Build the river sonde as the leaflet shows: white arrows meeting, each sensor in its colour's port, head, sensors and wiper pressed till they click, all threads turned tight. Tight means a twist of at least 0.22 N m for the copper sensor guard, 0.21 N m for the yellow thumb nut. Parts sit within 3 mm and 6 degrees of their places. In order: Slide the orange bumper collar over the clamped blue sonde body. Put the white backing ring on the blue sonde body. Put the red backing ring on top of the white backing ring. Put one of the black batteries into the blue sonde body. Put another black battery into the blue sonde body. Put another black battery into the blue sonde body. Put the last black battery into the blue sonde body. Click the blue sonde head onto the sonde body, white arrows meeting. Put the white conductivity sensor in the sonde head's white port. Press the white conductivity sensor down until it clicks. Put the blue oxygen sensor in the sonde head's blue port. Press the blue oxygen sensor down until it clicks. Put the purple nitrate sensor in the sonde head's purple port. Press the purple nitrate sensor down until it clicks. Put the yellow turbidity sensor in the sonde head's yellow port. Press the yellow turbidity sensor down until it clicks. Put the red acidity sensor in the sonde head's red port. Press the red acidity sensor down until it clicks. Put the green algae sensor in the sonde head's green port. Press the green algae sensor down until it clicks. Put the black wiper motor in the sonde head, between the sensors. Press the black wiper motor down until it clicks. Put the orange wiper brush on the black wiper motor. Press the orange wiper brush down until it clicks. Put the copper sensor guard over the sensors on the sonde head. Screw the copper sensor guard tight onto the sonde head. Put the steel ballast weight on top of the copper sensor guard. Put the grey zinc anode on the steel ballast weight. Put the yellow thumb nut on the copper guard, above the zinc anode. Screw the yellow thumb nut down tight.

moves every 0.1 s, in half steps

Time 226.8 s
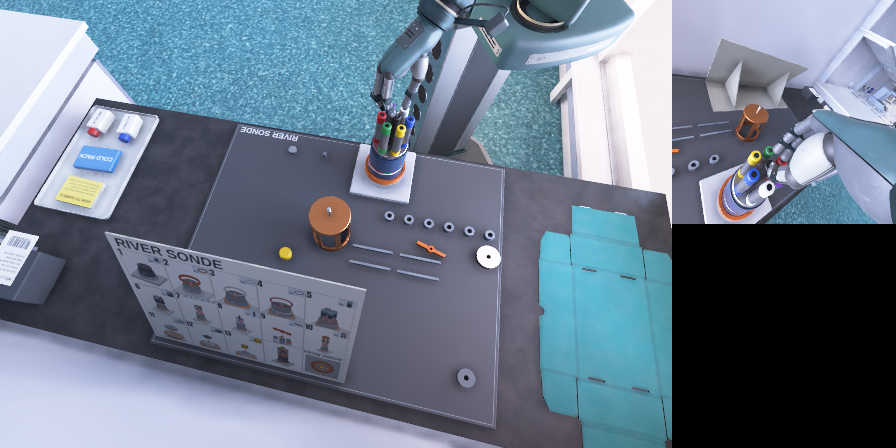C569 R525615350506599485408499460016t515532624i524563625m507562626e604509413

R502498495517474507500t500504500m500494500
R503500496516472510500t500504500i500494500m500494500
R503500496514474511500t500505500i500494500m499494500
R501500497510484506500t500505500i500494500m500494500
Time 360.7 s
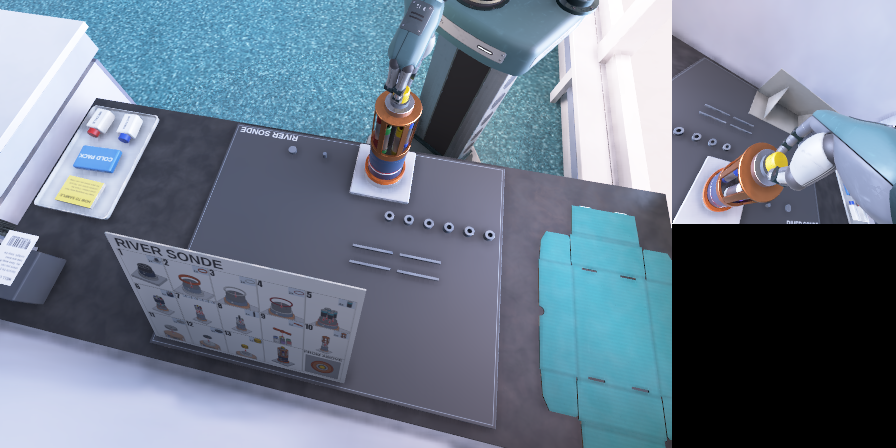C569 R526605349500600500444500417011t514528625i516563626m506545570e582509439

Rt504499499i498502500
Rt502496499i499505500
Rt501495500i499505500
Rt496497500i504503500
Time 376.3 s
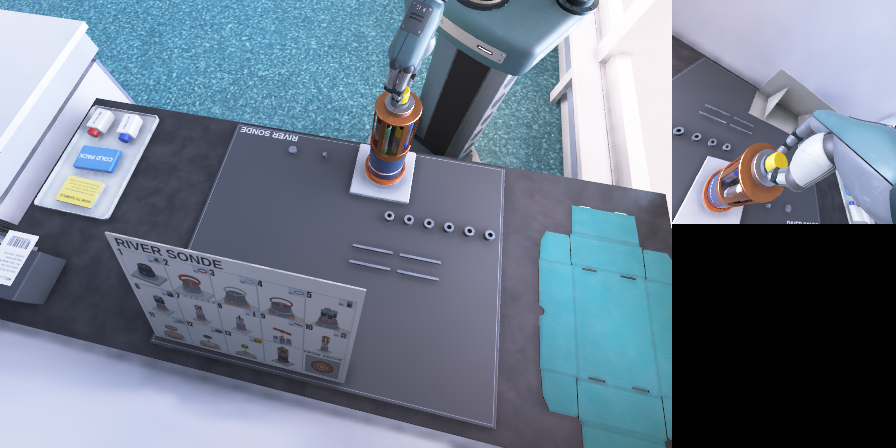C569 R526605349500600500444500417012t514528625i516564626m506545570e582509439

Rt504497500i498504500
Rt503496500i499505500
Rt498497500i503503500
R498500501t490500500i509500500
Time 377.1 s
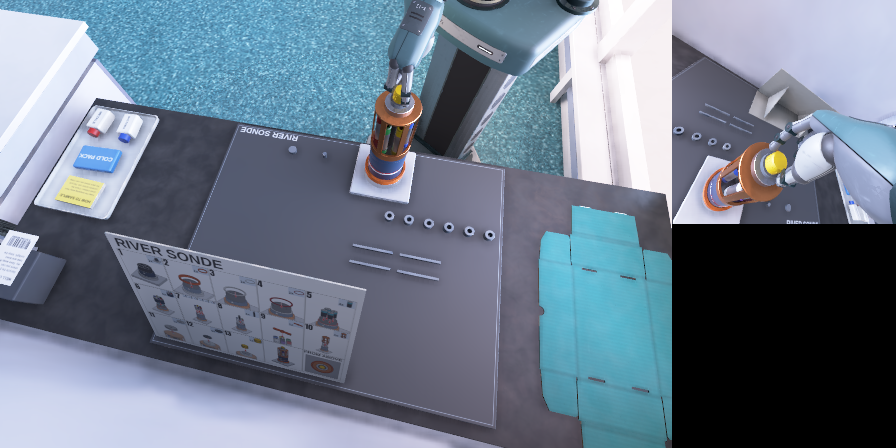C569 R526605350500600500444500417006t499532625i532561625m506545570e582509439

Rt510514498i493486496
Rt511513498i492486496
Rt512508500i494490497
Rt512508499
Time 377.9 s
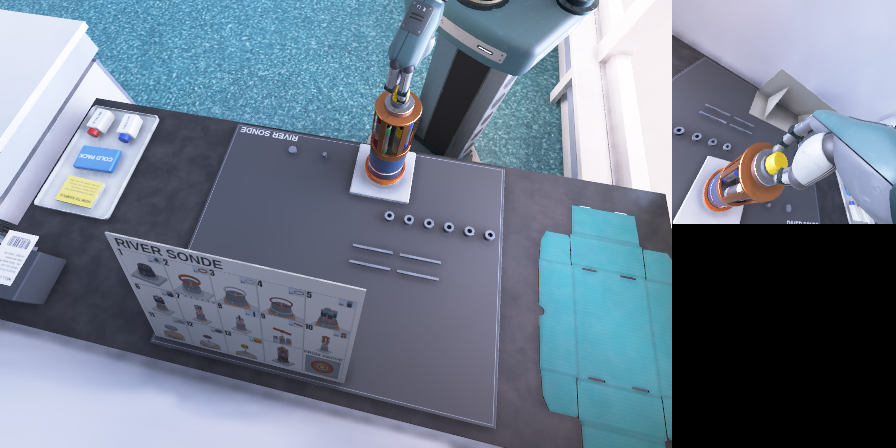C569 R526605349500600500444500417008t505530624i522561625m506545570e582509439

Rt515513496i494489495
Rt514514496i496488496
R497498504500502500500t513515496
Rt507498500i498504500
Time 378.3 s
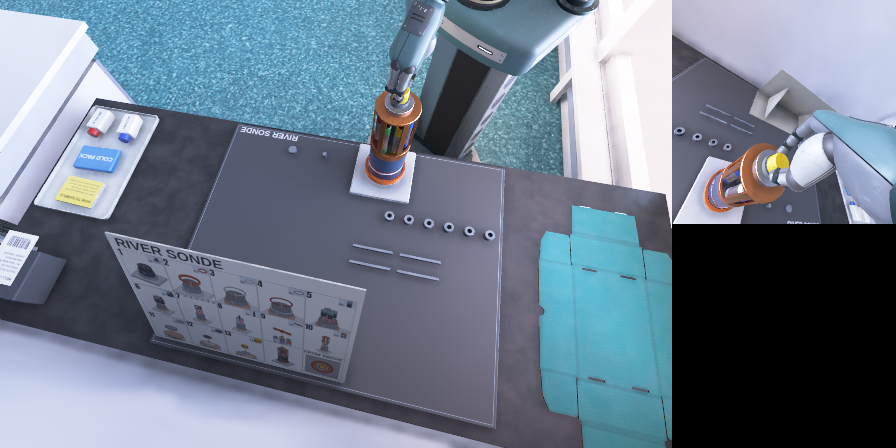C569 R526605349500600500444500417011t511528624i516563625m506545570e582509439

Rt506495500i498506500
Rt503495500i500506500
Rt494498500i506502500
Rt487503500i513497500
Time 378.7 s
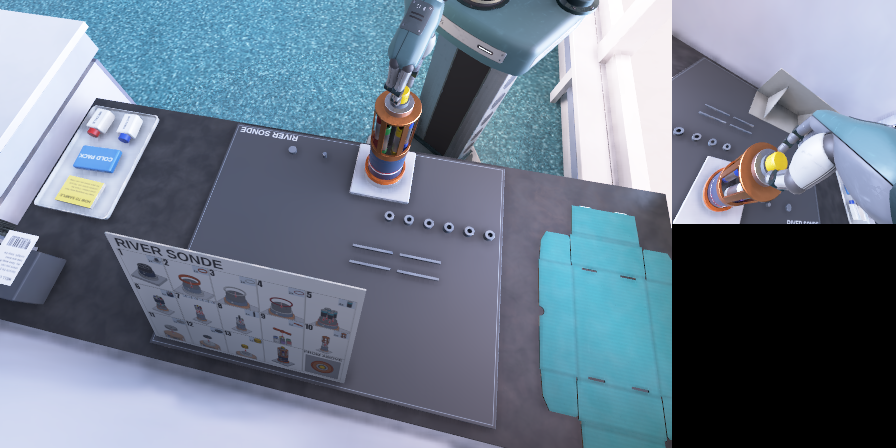C569 R526605350500600500443500417018t512524625i519569625m506545570e582509439

Rt483507500i515493500
Rt488509500i511492500
Rt497510500i502490499
Rt507513499i495487497
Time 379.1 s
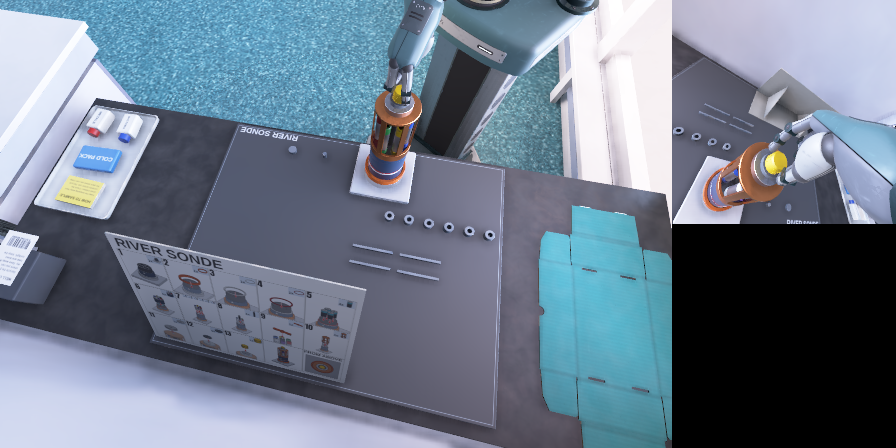C569 R526605350500600500443500418004t499533625i531559625m506545570e582509439

Rt512514498i492486496
Rt513509499i494490497
Ri494491497
Rt513508499i494491496
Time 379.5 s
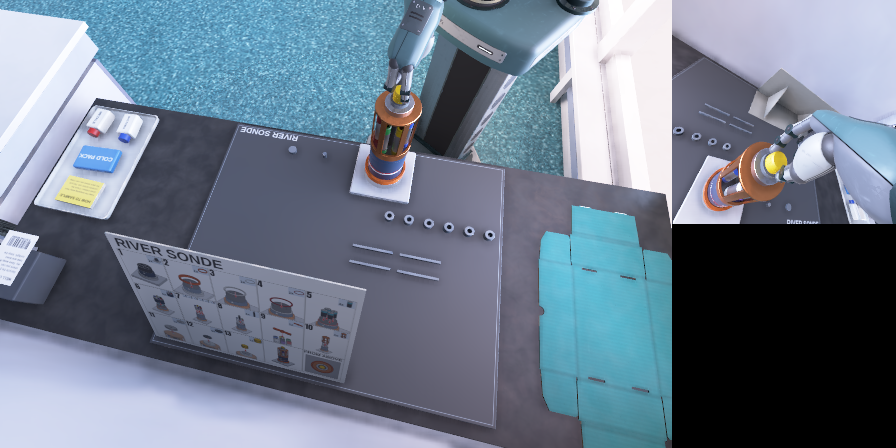C569 R526605350500600500443500417003t502534625i528558626m506545570e582509439

Rt513509498i493491496
Rt515509497i493491495
Rt516510497i493490496
Rt517511497i493490496
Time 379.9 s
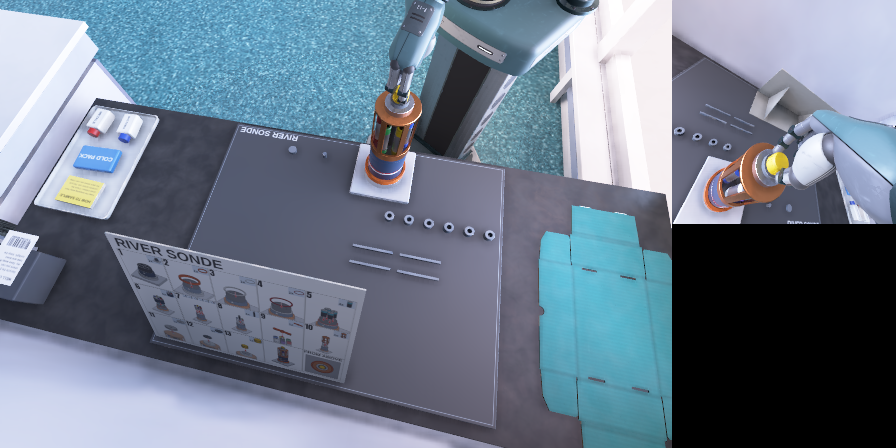C569 R526605349500600500444500417007t503531624i522560625m506545570e582509439

Rt517512497i494489496
hold
Rt514498501i496504500
Rt514495501i497507501
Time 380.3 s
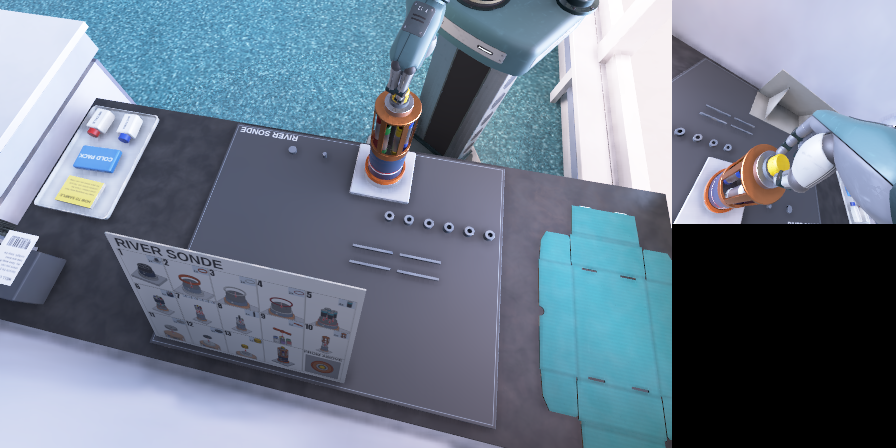C569 R526605349500600500444500417012t509527625i516563625m506545570e582509439

Ri497508500
Rt499497500i503504500
Rt489500500i511500500
Rt483505500i515495500
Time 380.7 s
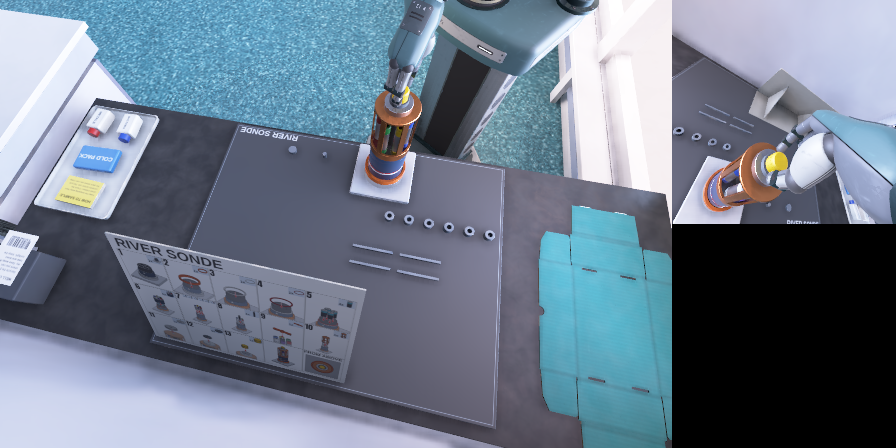C569 R526605350500600500443500417017t509524625i522568626m506545570e582509439

Rt485508500i514492500
Rt494510499i506491499
Rt504512499i498488498
Rt511514498i492486496
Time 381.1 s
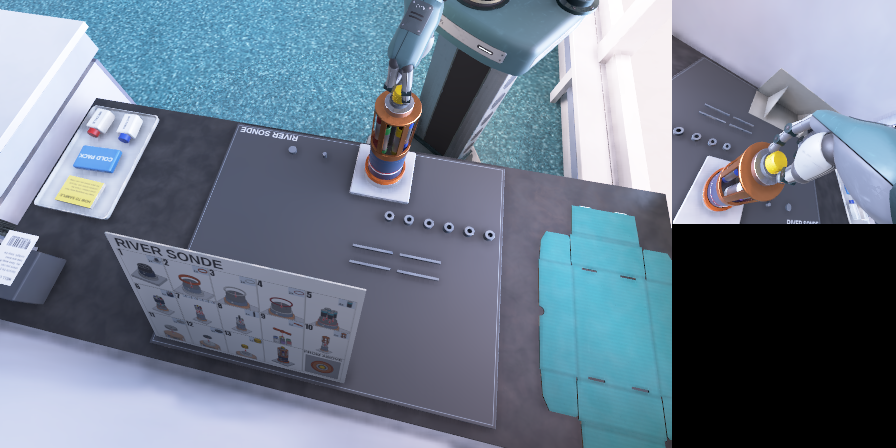C569 R526605350500600500443500418002t500534625i531558625m506545570e582509439

Rt513509500
hold
Rt512508499i494490496
Rt513509498i493490496
Rt513510497i492490496
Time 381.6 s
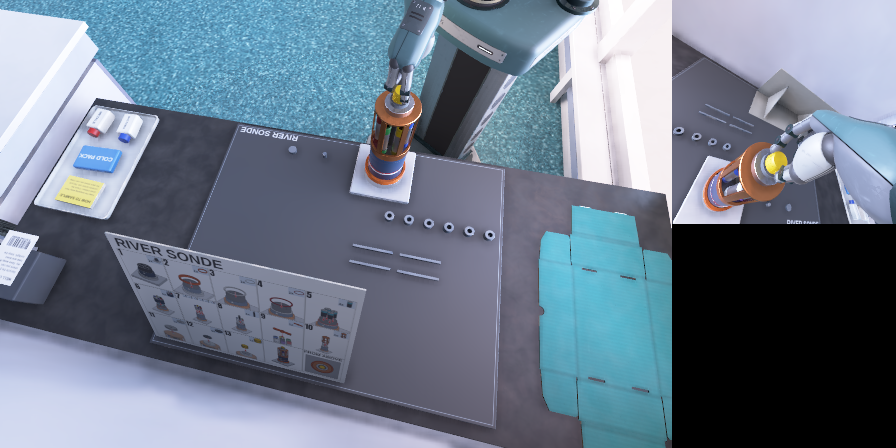C569 R526605350500600500444500417005t504532625i527559625m506545570e582509439

Rt513511496i492490495
Rt514512496i493490495
Rt515513496i494490496
R495498503t517514497
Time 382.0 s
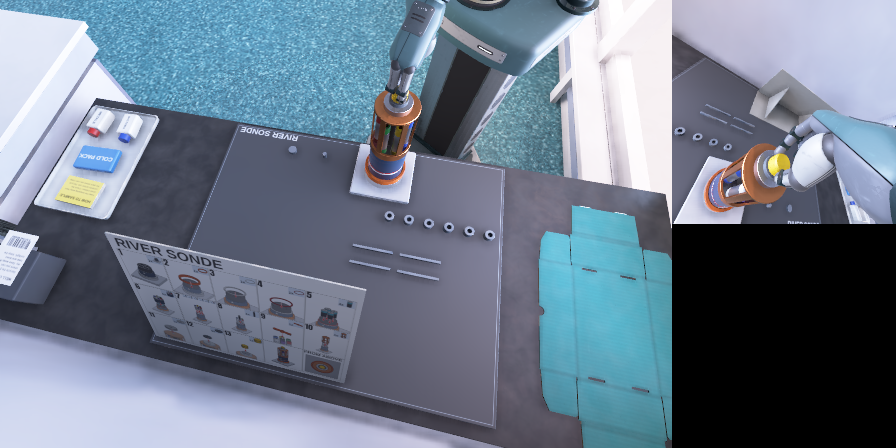C569 R526605349500600500444500417008t503529623i519560625m506545570e582509439

Rt514513497
Rt514507499i499496499
Rt514498500i497505500
Rt514495501i497509500
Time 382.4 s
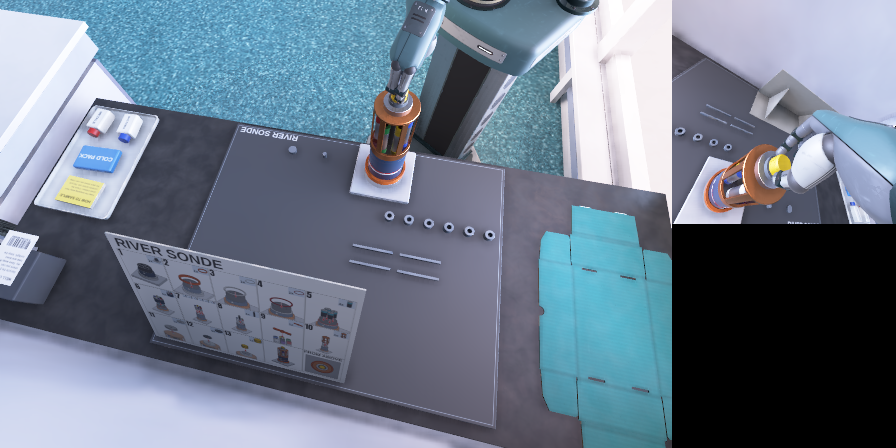C569 R526605349500600500444500417011t510528624i517562625m506545570e582509439

hold
hold
Rt499498500i500501500
R500500500i501500500
Rt500501500i500501500
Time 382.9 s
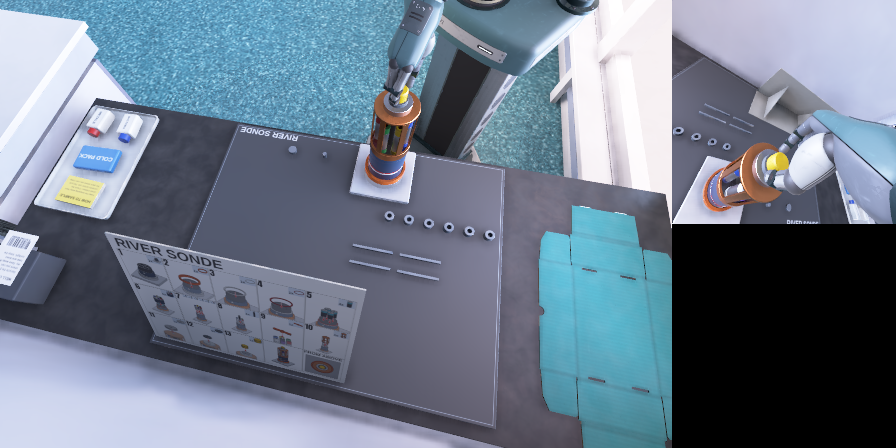C569 R526605350500600500443500418019t516523624i515569625m506545570e582509439

Rt500501500m500499503
Rm500499504
Rt499498500i500502500
hold
hold
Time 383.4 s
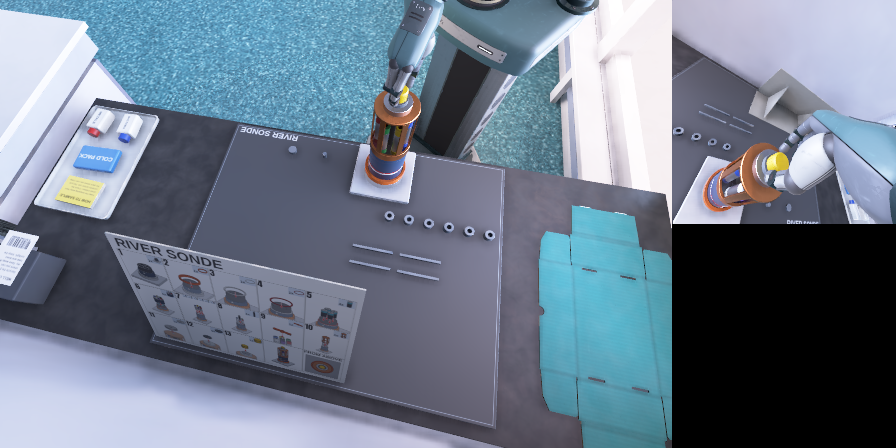C569 R526605350500600500443500418020t515522624i515572625m506543574e582509439

R500502500
hold
hold
R500502500
hold
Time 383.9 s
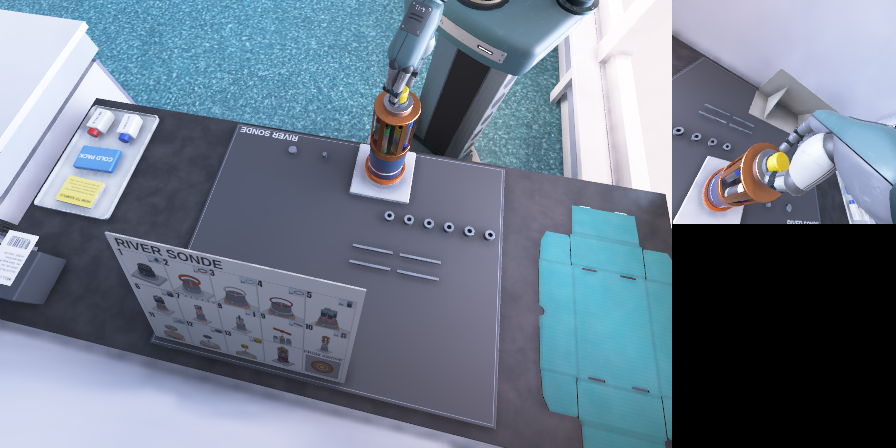C569 R526605350500600500443500418021t515522624i515572625m506543574e582509439

hold
hold
R501502502
hold
R500502500
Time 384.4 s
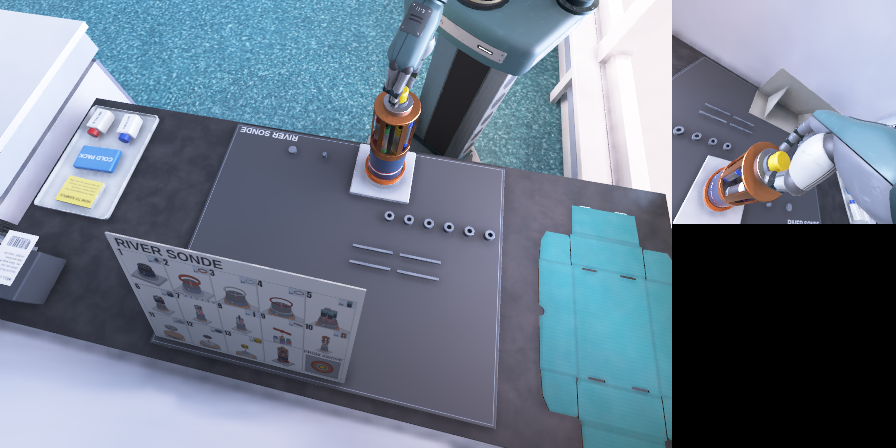C569 R526606350500600500443500418021t515522624i515572625m506543574e582509438

hold
hold
R500502500
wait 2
R500498500
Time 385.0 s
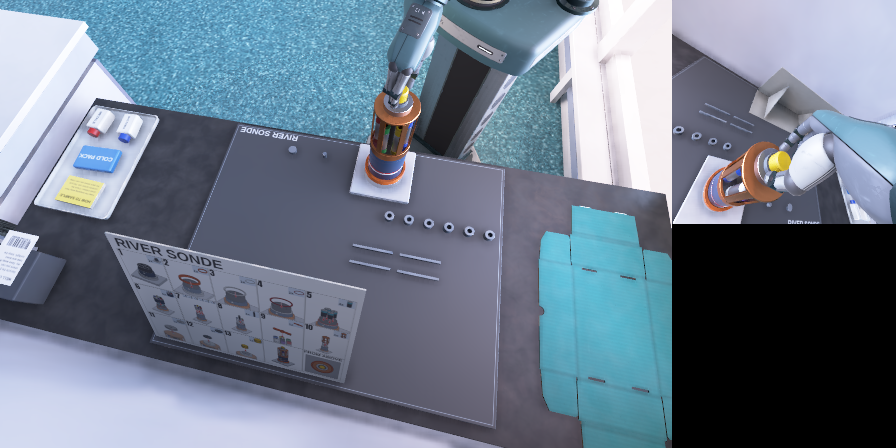C569 R526606350500600500443500418021t515522624i515572625m506543574e582509438

R500496500
R500496500
R500496500
R500496500
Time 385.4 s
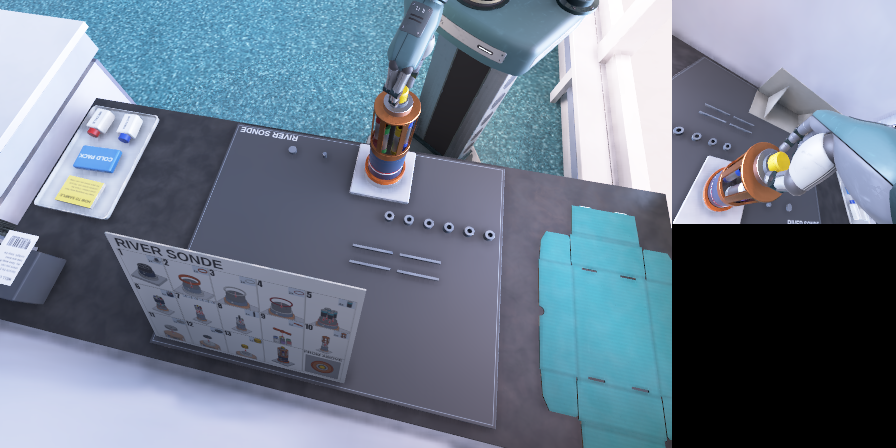C569 R526606350500600500443500418021t515522624i515572625m506543574e582509439

R500496500
hold
hold
hold
Rt500505500i500496500
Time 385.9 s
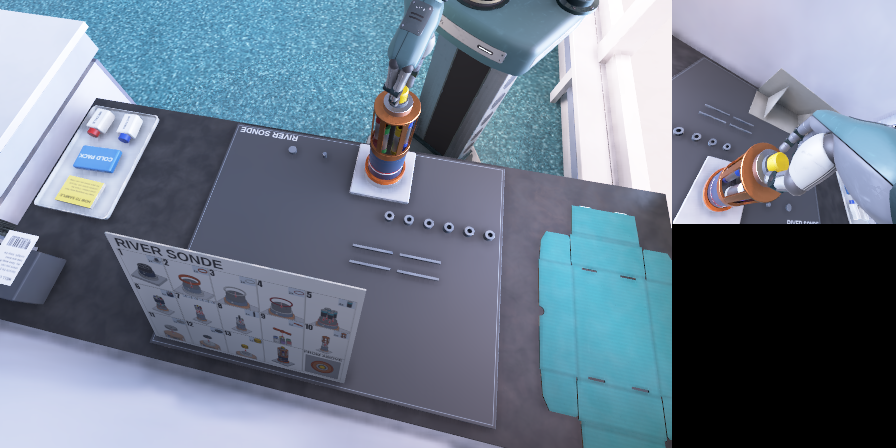C569 R526605350500600500443500418021t515522624i515572625m506543574e582509439

hold
Ri500496500
Rt500504500i500496500
Rt500504500i500496500
Rt500499500i500496500
Rt500502500i500498500
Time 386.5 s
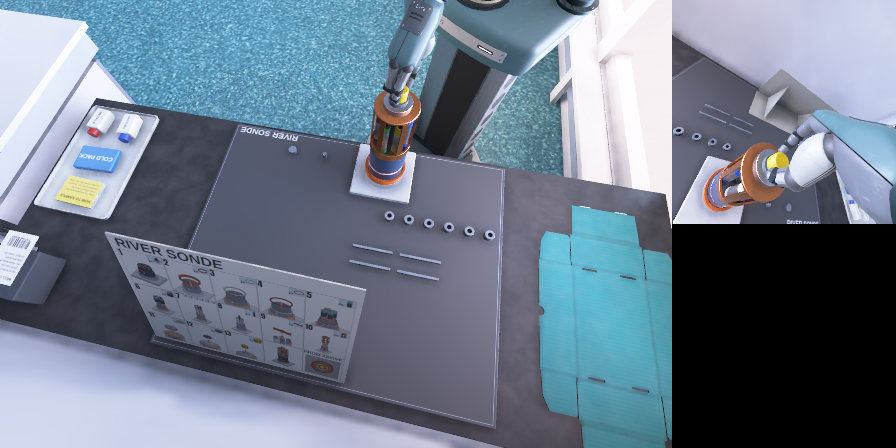C569 R526605350500600500443500418012t515528624i515566625m507544573e582509439

Rt500507498i501494498m500500498
Rt501512497i502489497m500500497
Rt501513497i502488497m500500497
Rt501513497m500500497
Ri501488497m500500497
Rm500500497
Rm500500497
hold
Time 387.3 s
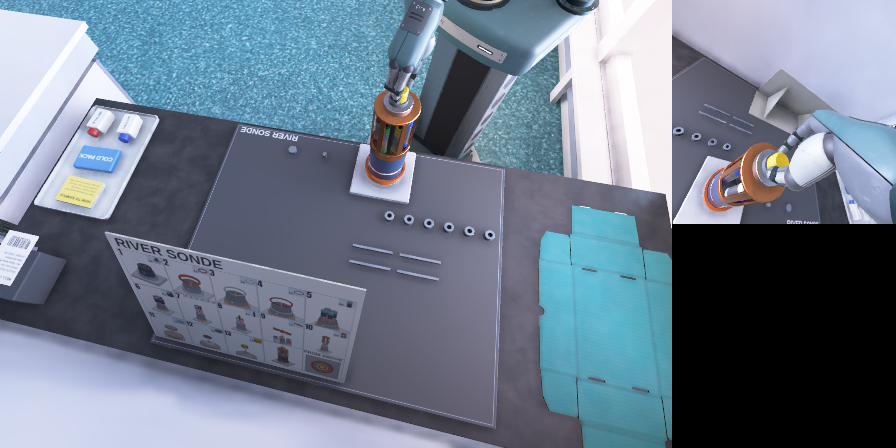C569 R526605350500600500443500418011t516529624i515565625m507544567e582509439

Rm500500497
hold
Rm500500497
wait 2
R500498500t500506499i501494499
R500496500t500501500i500499500m500500501
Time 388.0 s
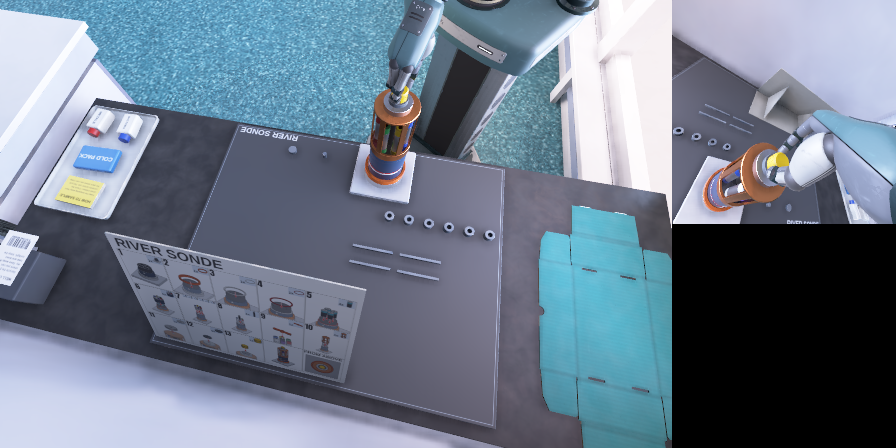C569 R526605350500600500443500418011t516529624i515565625m507544564e582509439

Rt500498500i500502500
R500494500t500496500i500504500
R500488500t500490500i500509500m500500502
R500480500t500490500i500509500m500500506
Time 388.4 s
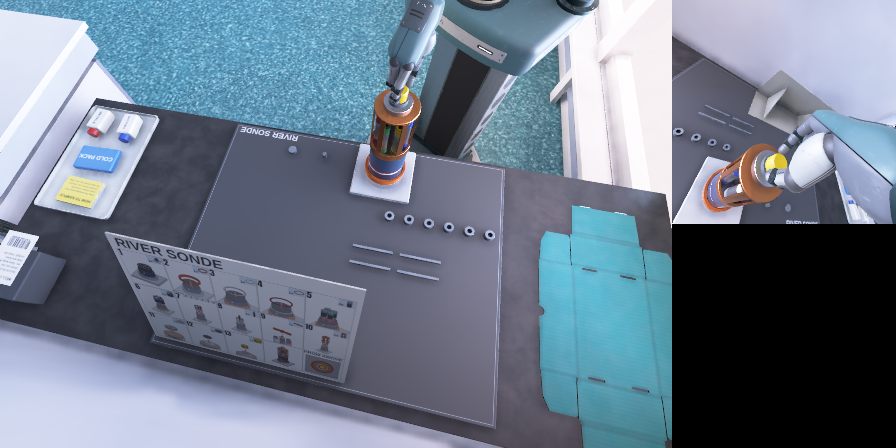C569 R526604350500600500443500418018t516524625i515570626m507544565e583509439

R500476500t500494500i500506500
R500476500501498502500i500502500m500500506
R501482502503490505500m499500505
R502488499507482510500
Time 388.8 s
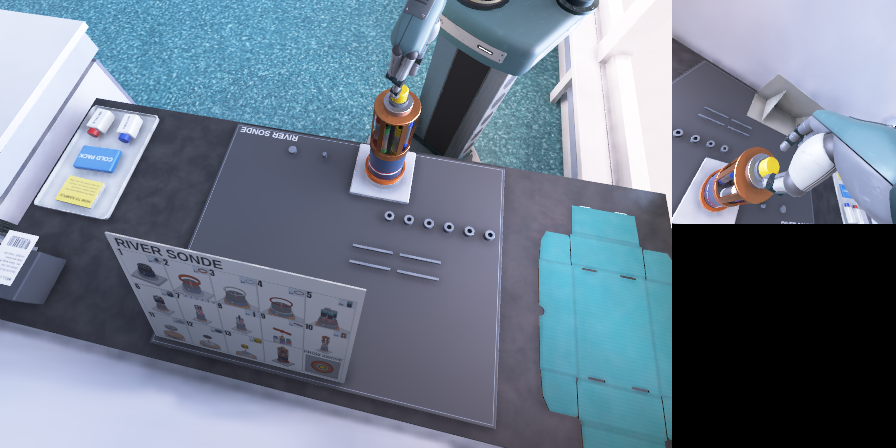C569 R526599350498600501446499416027t516518625i515576626m507543572e584509442

R502492499509478513500
R502494499507478514500m500500501
R503492501507478514500
R503492501507478514500
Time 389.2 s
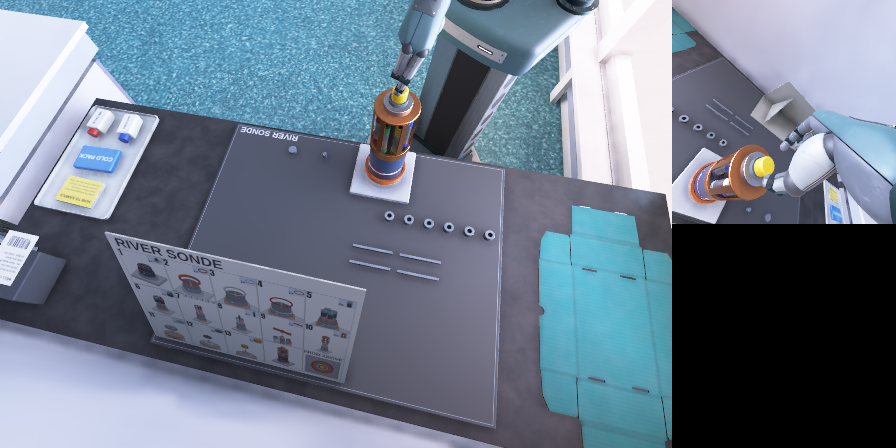C569 R526597350487599505461500408027t516518625i515576626m506543574e585509443

R503492501505478515500
R503494501505478515500
R503494501504478518500
R503494501504478516500
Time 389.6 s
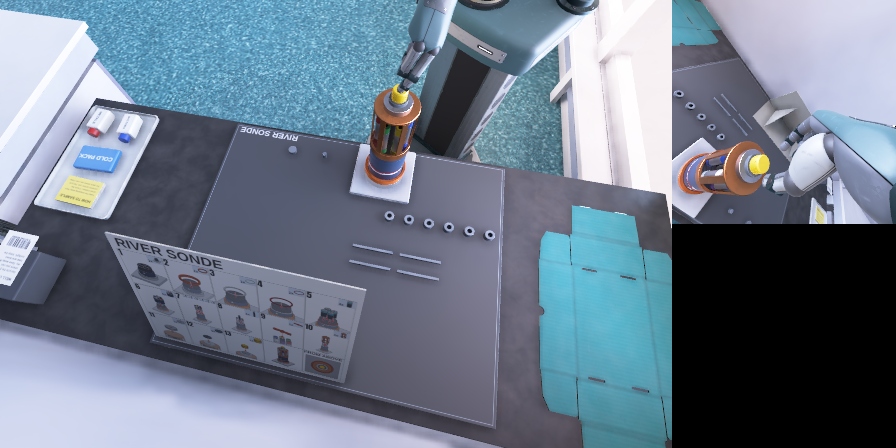C569 R526595350474596506478500403027t516518625i515576626m506543574e586509444

R503496501503488510500
hold
hold
R500500500500500500500
Rt499497500i501504500m500500504
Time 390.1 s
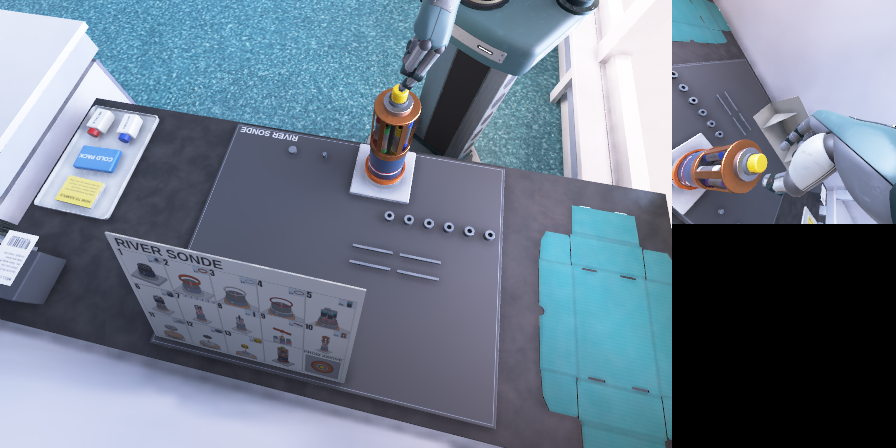C569 R526595350469595505483500401027t516518625i515576626m506543574e586509445

Rt499488501i501514501m499504521
Rt500478500i504520501m498525542
Rt500474498i506524498m500549544
Rt500480497i504514498m500558529
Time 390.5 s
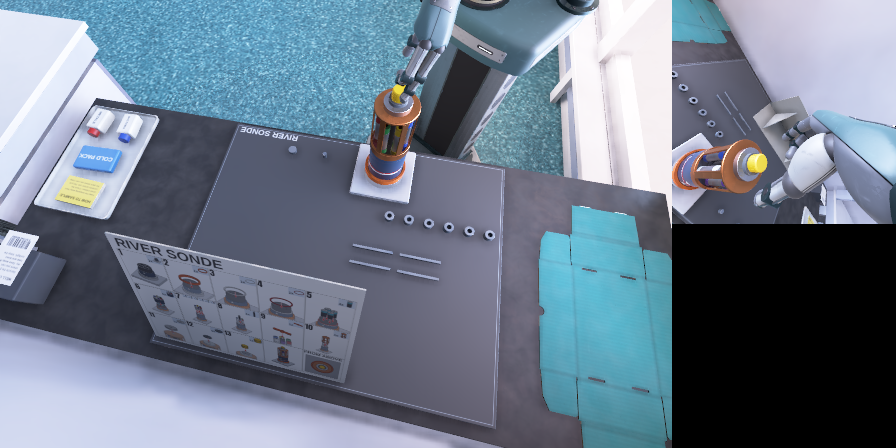C569 R526595350469595505483500401077t515495624i520599626m505575621e586509445

Rt500489498i505510498m502536510
Rm501521501
Rm501508500
hold
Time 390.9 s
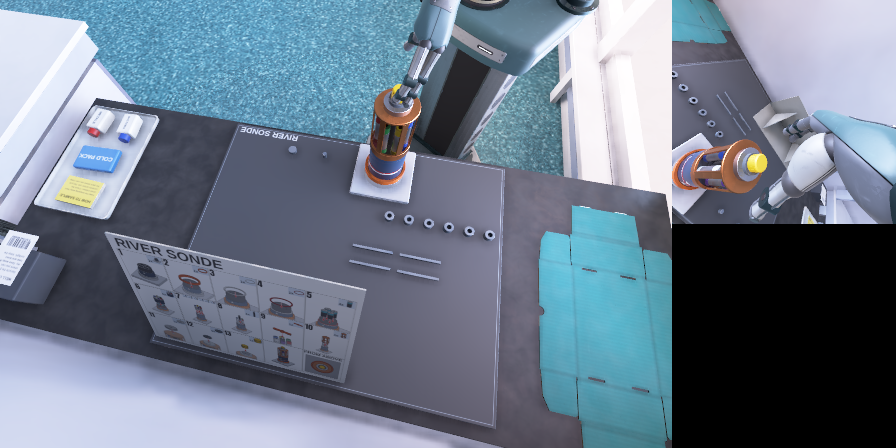C569 R526595350469595505483500401096t515488623i524606624m506605625e586509445

Rt500505501i500492501m500493500
R502500499t500512501i500488501m500488500
R502502499t500516501i500486501m500488500
R502516499t500513500i500488500m500488500
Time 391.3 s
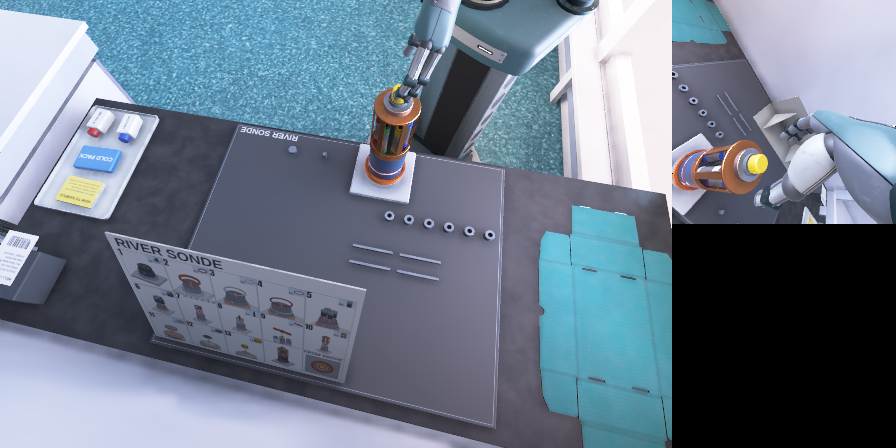C569 R526595350469595505483500401078t515501624i524592626m506594625e586509445

R500530500t500512500i500488500m500488500
R499536498t500513500i500489500m500488500
R500538500t500512500i500489500m500488500
R500532500t500504500i500499500m500499500
